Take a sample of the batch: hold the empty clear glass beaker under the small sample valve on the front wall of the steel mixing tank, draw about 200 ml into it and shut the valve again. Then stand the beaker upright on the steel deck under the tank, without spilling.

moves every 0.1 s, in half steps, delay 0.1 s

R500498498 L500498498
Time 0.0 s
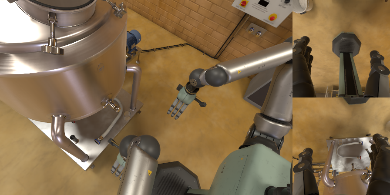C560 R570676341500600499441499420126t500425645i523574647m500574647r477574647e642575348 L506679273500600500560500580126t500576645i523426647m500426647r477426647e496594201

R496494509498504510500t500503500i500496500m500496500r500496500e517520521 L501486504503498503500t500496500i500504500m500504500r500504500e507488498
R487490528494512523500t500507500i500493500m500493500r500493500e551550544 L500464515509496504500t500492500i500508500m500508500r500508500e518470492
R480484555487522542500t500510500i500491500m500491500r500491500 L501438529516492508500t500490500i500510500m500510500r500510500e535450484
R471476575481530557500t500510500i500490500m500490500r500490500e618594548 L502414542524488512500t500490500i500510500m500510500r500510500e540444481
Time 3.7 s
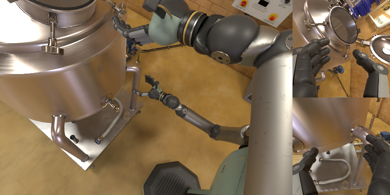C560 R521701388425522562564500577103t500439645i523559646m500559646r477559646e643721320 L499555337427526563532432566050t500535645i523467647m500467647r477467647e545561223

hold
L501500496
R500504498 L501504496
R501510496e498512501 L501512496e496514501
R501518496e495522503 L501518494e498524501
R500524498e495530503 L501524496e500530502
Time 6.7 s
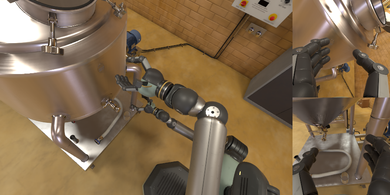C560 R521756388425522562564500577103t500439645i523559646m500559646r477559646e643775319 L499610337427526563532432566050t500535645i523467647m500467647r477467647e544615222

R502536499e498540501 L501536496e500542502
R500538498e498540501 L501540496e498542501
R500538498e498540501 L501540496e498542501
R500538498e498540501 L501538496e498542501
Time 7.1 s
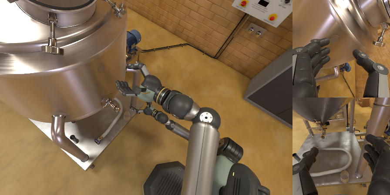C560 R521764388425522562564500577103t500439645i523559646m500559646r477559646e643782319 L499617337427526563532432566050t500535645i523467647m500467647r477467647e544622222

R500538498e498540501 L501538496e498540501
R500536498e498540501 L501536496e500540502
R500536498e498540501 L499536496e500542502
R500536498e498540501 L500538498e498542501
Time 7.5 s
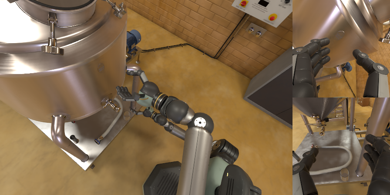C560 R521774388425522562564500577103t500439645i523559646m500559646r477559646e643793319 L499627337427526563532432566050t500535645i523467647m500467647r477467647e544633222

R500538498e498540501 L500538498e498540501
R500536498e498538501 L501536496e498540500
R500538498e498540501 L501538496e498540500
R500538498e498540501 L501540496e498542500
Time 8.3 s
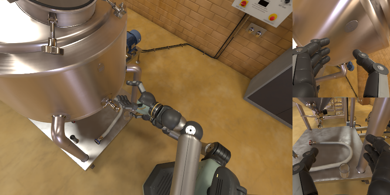C560 R521791388425522562564500577103t500439645i523559646m500559646r477559646e643810319 L499645337427526563532432566050t500535645i523467647m500467647r477467647e544651222

R500534498e497540503 L501536496e500542502
R500530498e495540505 L501530496e501540502
R500524498e495536505 L501524496e503536503
R500516498e495524503 L501518496e501526502
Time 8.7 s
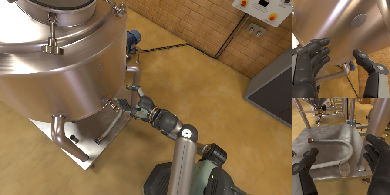C560 R521799387425522562564500577103t500439645i523559646m500559646r477559646e643819320 L499652337427526563532432566050t500535645i523467647m500467647r477467647e545659223

R500510498e498514501 L501510496e498514501
Re498506501 L501504496e498506501
R500502498
hold
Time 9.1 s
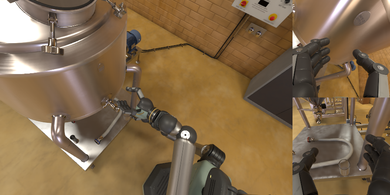C560 R521801387425522562564500577103t500439645i523559646m500559646r477559646e643821320 L499654337427526563532432566050t500535645i523467647m500467647r477467647e545661223

hold
hold
R500502498 L500502498
R500510498e498512501 L500510498e496512499
R500520498e496524501 L501522496e498524500
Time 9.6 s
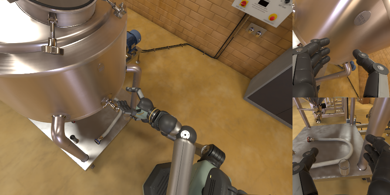C560 R521802387425522562564500577103t500439645i523559646m500559646r477559646e643822320 L499655337427526563532432566050t500535645i523467647m500467647r477467647e545662223

R500530500e496534501 L499532496e498536500
R500536500e498538501 L499538498e496540499
R499546498e500540500 L500546498e494542499
R500548498e500540498 L501548496e492542498
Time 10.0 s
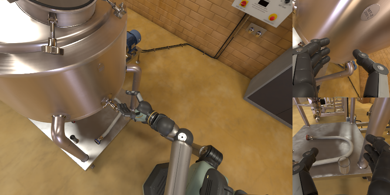C560 R521811387425522562564500577103t500439645i523559646m500559646r477559646e643830320 L499664337427526563532432566050t500535645i523467647m500467647r477467647e545670223

R500544498e499542498 L501544496e496542499
R500538498e498540500 L500538498e500542500
R500538498e498540501 L502538499e500542502
R500536498e498540501 L501536496e498540501
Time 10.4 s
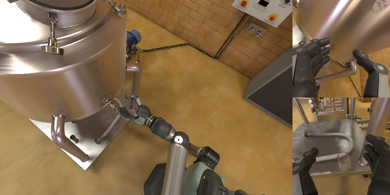C560 R521819387425522562564500577103t500439645i523559646m500559646r477559646e643837319 L499673337427526563532432566050t500535645i523467647m500467647r477467647e544677222

R500538498e498540501 L501538496e498540500
R500536498e498540501 L500538498e498542500
R500538500e498540501 L500538498e498540501
R500536500e498540501 L500536498e498540500
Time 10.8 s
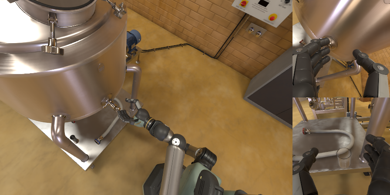C560 R521828387425522562564500577103t500439645i523559646m500559646r477559646e643845319 L499682337427526563532432566050t500535645i523467647m500467647r477467647e544685222

R500538498e498540500 L501540496e498542500
R500536498e498540501 L501536496e498540500
R500538498e498540501 L499538498e498542500
R500538500e498540501 L500538498e498542501
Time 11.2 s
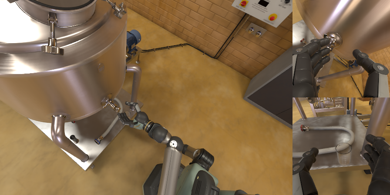C560 R521837387425522562564500577103t500439645i523559646m500559646r477559646e643854319 L499690337427526563532432566050t500535645i523467647m500467647r477467647e544694222

R500538500e498540501 L500538498e498542501
R500534498e498540501 L501536496e500540500
R500538498e498540500 L501538496e498542500
R500536498e498540501 L500536498e498540500
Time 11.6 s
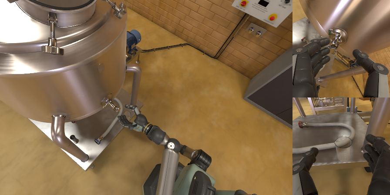C560 R521846387425522562564500577103t500439645i523559646m500559646r477559646e643863320 L499699337427526563532432566050t500535645i523467647m500467647r477467647e544703222

R500536498e498538501 L499538498e500540500
R500534500e498540501 L500536498e500540500
R500530500e497540503 L500530498e501542502
R500520498e497532505 L500520498e503534503
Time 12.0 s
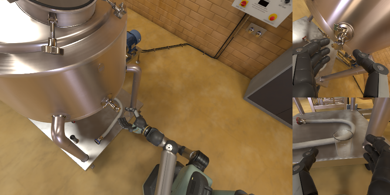C560 R521855387425522562564500577103t500439645i523559646m500559646r477559646e643874320 L499708337427526563532432566050t500535645i523467647m500467647r477467647e545714223

R500508498e497516503 L501508496e501518502
hold
hold
hold
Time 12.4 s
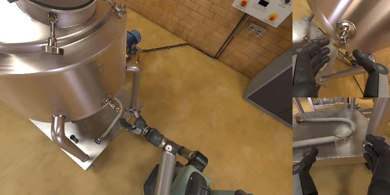C560 R521856387425522562564500577103t500439645i523559646m500559646r477559646e643876320 L499709337427526563532432566050t500535645i523467647m500467647r477467647e545716223

L500500498
Rt500501500i500499500m500499500r500499500
R494504507t500503500
R483516516t500511501i500495501m500495501r500495501
R470526528498500500500t500501500i500498500m500498500r500498500
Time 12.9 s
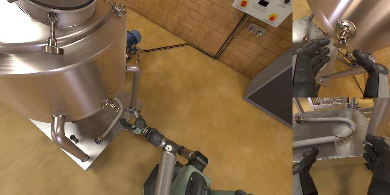C560 R520857389425522562564500577101t500440645i523559646m500559646r477559646e642876320 L499709337427526563532432566050t500535645i523467647m500467647r477467647e545716223

R462534536t500503500i500497500m500497500r500497500
R457534541t500514501i500491501m500491501r500491501
R452530542t500498500i500499500m500499500r500499500
R458520537t500496500e457486522
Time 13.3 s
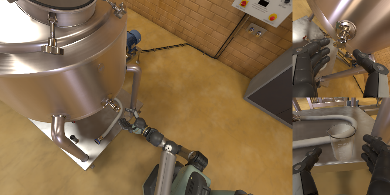C560 R510865398425523562564500577085t500449646i523552647m500552647r477552647e632874323 L499710337427526563532432566050t500535645i523467647m500467647r477467647e545716223

R468512529e468486521
R477506519t500497499
R485504511i500501500m500501500r500501500
R492500506i500501500m500501500r500501500
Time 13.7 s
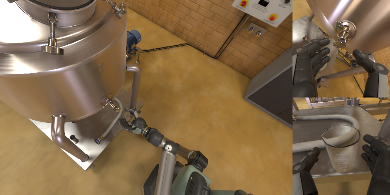C560 R504867403425523562564500577094t500443645i523555647m500555647r477555647e626872326 L499710337427526563532432566050t500535645i523467647m500467647r477467647e545716223

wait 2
Rt500501500
Rt500504500i500497500m500497500r500497500
Rt500505500i500496500m500496500r500496500
Ri500495500m500495500r500495500
Rt500503500i500495500m500495500r500495500
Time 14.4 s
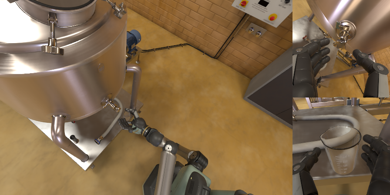C560 R504868403425523562564500577089t500446645i523552647m500552647r477552647e626872327 L499710337427526563532432566050t500535645i523467647m500467647r477467647e545716223

Ri500495500m500495500r500495500
Rt500502500i500495500m500495500r500495500
Rt500503500i500495500m500495500r500495500
Rt500504500i500495500m500495500r500495500
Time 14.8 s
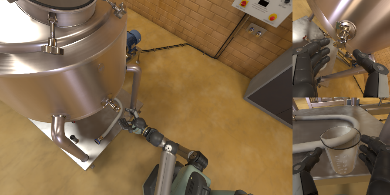C560 R504868403425523562564500577082t500448645i523547647m500547647r477547647e626872327 L499710337427526563532432566050t500535645i523467647m500467647r477467647e545716223

Rt500504500i500495500m500495500r500495500
Rt500504500i500495500m500495500r500495500
Rt500504500i500495500m500495500r500495500
Rt500504500i500495500m500495500r500495500
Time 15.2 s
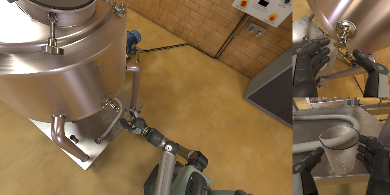C560 R504868403425523562564500577072t500452645i523541647m500541647r477541647e626872327 L499710337427526563532432566050t500535645i523467647m500467647r477467647e545716223

Rt500499500i500495500m500499500r500495500
Ri500501500r500495500
Rt500505500i500499500m500498500r500499500
Rt500513499i500496499m500495499r500497499
Rt500519498i500491499m500491499r500494499
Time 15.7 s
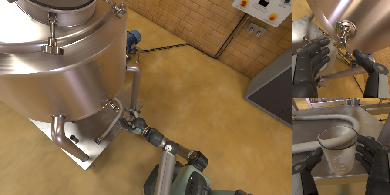C560 R504868403425523562564500577070t500452645i523539647m500539647r477538647e626872327 L499710337427526563532432566050t500535645i523467647m500467647r477467647e545716223

Rt500518498r500492499
R500486498t500518498i500490499m500489499r500490499 L500500500501500502500
R500470498i500489499 L497502503503500503500
R501448496 L494506509505500505500
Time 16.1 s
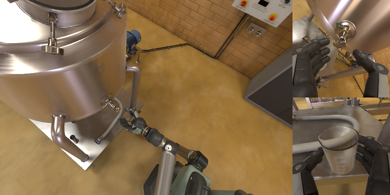C560 R504865403425523562564500577067t500455645i523538647m500539647r477537647e626871327 L498710337427525563533431565050t500535645i523467647m500467647r477467647e545716223

R502430492i500490499 L490510514506502508500
R501416482e490492514 L487514517510502511500
R498410467500496500500e486490513 L485514519512500511500
R494412457500486500500e487492509 L482512520511500513500
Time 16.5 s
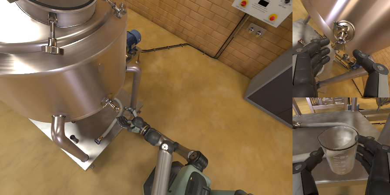C560 R504848399424523561563500578067t500455645i523538647m500539647r477537647e624870329 L495713342425515565538430560050t500535645i523467647m500467647r477467647e541718224

R493420455500472500500e485492509 L483508518511500513500
R494424451500466500500e480488514 L482506516512500511500
R493422445500464500500e468480519 L486502513510500511500
R491416438500464500500e454470526 L488502507508500508500
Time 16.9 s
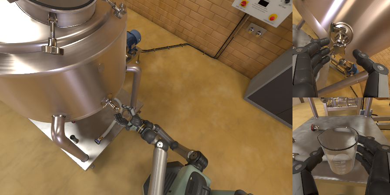C560 R502831388412523543544500590067t500455645i523538647m500539647r477537647e619867332 L492714346424504565544429555050t500535645i523467647m500467647r477467647e539719225

R490414435498464500500e448460534 L493502504507502506500
R488414435498464500500e446448544 L496500501t500496500i500504500m500504500r500504500
R488414435500464500500 Lt500495500i500505500m500505500r500505500
R488414435500464500500 Lt500495500i500505500m500505500r500505500
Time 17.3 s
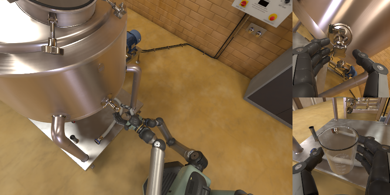C560 R499813373404522519520500598067t500455645i523538647m500539647r477537647e608857340 L490714347425500566547429553045t500533645i523470647m500470647r477470647e537720225

R488410435498464500500e477416575 Lt500495500i500505500m500505500r500505500
R489410439499462498500e502402589 Lt500495500i500505500m500505500r500505500
R488412450499460498500e509394585 Lt500495500i500505500m500505500r500505500
R485410455498464500500e507394570 Lt500495500i500505500m500501500r500505500
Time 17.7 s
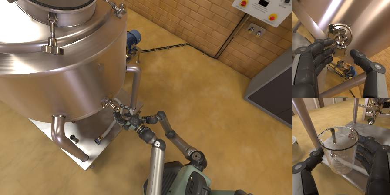C560 R496794360403523492492499600067t500455645i523538647m500539647r477537647e606838356 L490714347425500566547429553035t500527645i523476647m500474647r477476647e537720225

R483408463498472500500e504392557 Lt500495500i500505500r500505500
R481400470498476500500e495388544 Lt500495500i500505500r500505500
R479396478498480500500e474396522 Lt500495500i500505500r500505500
R475392485500482500500e461396507 Lt500495500i500505500r500505500
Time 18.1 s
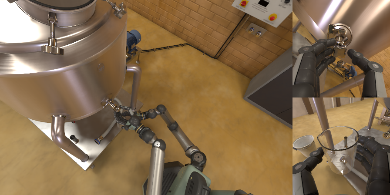C560 R492774353406523475474500597067t500455645i523538647m500539647r477537647e603814365 L490714347425500566547429553030t500522645i523481647m500474647r477481647e537720225

R472392489500482500500e468384502 Lt500495500i500505500r500505500
R476400498500484502500e474392497 Lt500495500i500505500r500505500
R480414499500488502500e480404491 Lt500501500i500505500r500505500
R482432498500490500500e486414488 Li500505500r500505500
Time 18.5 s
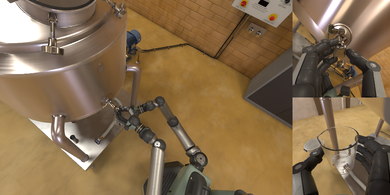C560 R487755352409522465464500593067t500455645i523538647m500539647r477537647e598796365 L491714347425500566547429553027t500519645i523487647m500474647r477487647e537720225

R486444498500492500500e495426488 Li500505500r500505500
R492462500498494500500e501450490 Li500505500r500505500
R494472499e503462495 Li500505500r500506500
R496484499e501482496 Lt500496499i500501499m500503499r500501499
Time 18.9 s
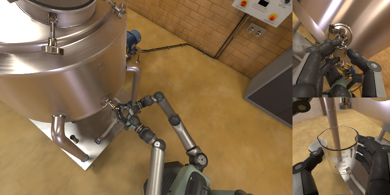C560 R484744352412523459458501591067t500455645i523538647m500539647r477537647e597777362 L490714347425500566547429553029t500521645i523493647m500474647r477493647e537720225

Lt500490497i500503498m500506499r500503498
Lt500486495i500505497m500508498r500504497
Lt500490496i500503498m500507498r500503498
Lt500489496i500503499m500509498r500503499
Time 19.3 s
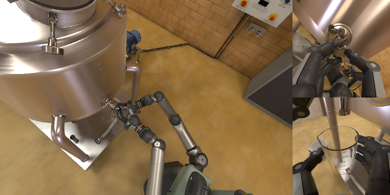C560 R484743352411523459458501591067t500455645i523538647m500539647r477537647e597777362 L490714347425500566547429553025t500517644i523497644m500474647r477497644e538720225

L499500496511500490500t500481492i500506498m500514497r500506498
L499500496529500476500t500472485i500510495m500520494r500511495
L499500496548500458500i500509495
L499502496567500441500t500472485i500507497m500523493r500507497
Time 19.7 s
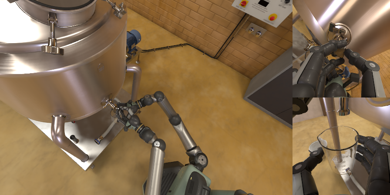C560 R484743352411523459459501591067t500455645i523538647m500539647r477537647e597777362 L491714347425499566538417542024t500515644i523504641m500473647r477504641e536721226

L497504495578500429500t500473485i500503499m500525492e464526512
L499504496583500424500t500474485r500501500
L500506498585502425500
L502508499585502427500
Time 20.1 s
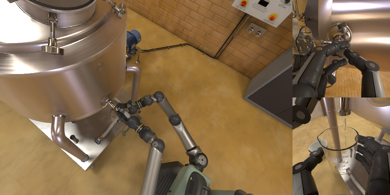C560 R484743352411523459458501591067t500455645i523538647m500539647r477537647e597777362 L490713346424499566483404479024t500514644i523508639m500473647r477509640e527727228

L504508501585502425500e466532518
L505508503583502424500
R500498498 L507508504585502425500
R500498498 L509506506585502425500
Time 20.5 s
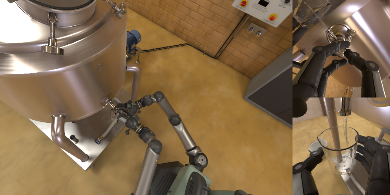C560 R484743352411523459458501591067t500455645i523538647m500539647r477537647e597777362 L489714345424500565442456432024t500515644i523508639m500473647r477509640e520734231

R504498501 L510504509585502427500
L512502509582502428500e481536526
L514502510577502433500e486532523
L514498510566502443500
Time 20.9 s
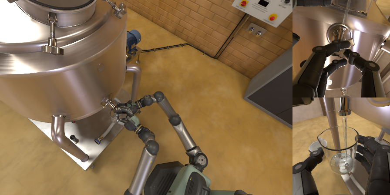C560 R484743352411523459459501591067t500455645i523538647m500539647r477537647e597777362 L489715345424500565439533428024t500515644i523508639m500473647r477509640e515741236

L514496510547502460500
R500496498 L512494509523502483500t500472484m500522493
hold
R502498499
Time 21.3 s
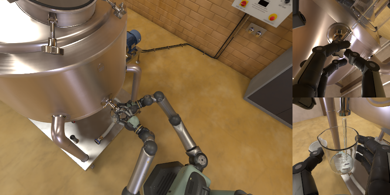C560 R483743352412523459458501591067t500455645i523538647m500539647r477537647e597777362 L489715345424500565446556437024t500515644i523508639m500473647r477509640e513744237

L514494510
hold
hold
hold
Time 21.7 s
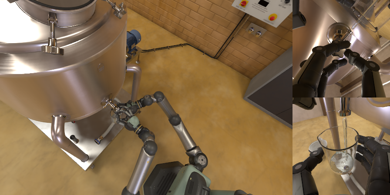C560 R484743352412523459458501591067t500455645i523538647m500539647r477537647e597777362 L489715345424500565446556437024t500515644i523508639m500473647r477509640e513744237

hold
hold
hold
hold
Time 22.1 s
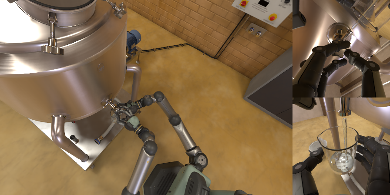C560 R484743352412523459458501591067t500455645i523538647m500539647r477537647e597777362 L489715345424500565446556437024t500515644i523508639m500473647r477509640e513744237

hold
hold
hold
hold
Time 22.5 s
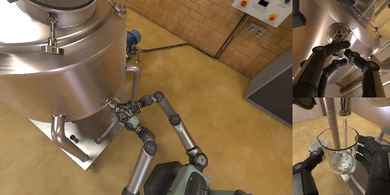C560 R484743352412523459458501591067t500455645i523538647m500539647r477537647e597777362 L489715345424500565446556437024t500515644i523508639m500473647r477509640e513744237

hold
hold
hold
hold
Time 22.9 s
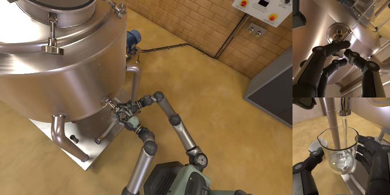C560 R484743352412523459458501591067t500455645i523538647m500539647r477537647e597777362 L489715345424500565446556437024t500515644i523508639m500473647r477509640e513744237

hold
hold
hold
hold
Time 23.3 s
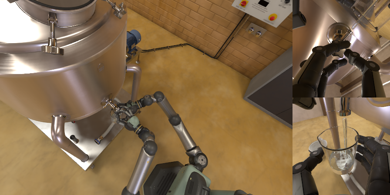C560 R484743352412523459458501591067t500455645i523538647m500539647r477537647e597777362 L489715345424500565446556437024t500515644i523508639m500473647r477509640e513744237

hold
hold
hold
hold
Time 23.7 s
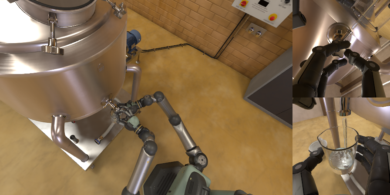C560 R484743352412523459458501591067t500455645i523538647m500539647r477537647e597777362 L489715345424500565446556437024t500515644i523508639m500473647r477509640e513744237

hold
hold
hold
hold
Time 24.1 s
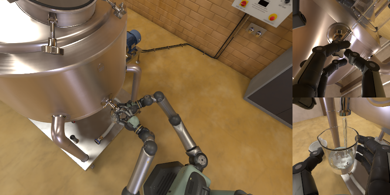C560 R484743352412523459458501591067t500455645i523538647m500539647r477537647e597777362 L489715345424500565446556437024t500515644i523508639m500473647r477509640e513744237

hold
hold
hold
hold
